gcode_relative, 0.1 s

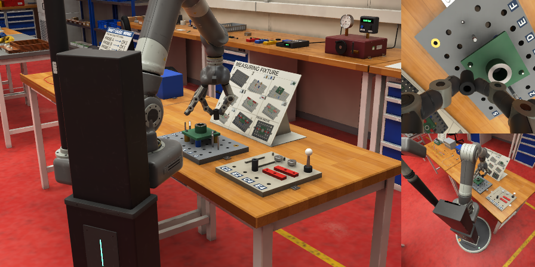R 570 -15 152, 0 0 -100, -33 94 0, 15, tips 0 -22 175, 30 106 171, 0 17 178, -30 100 174. Base. Camera -1105 -778 674, 85 42 -32, 44 -90 -3

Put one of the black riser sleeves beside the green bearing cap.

G91 G1 X5.5 Y26.2 Z-1.0 A0.2 B0.0 C4.9 S0.7
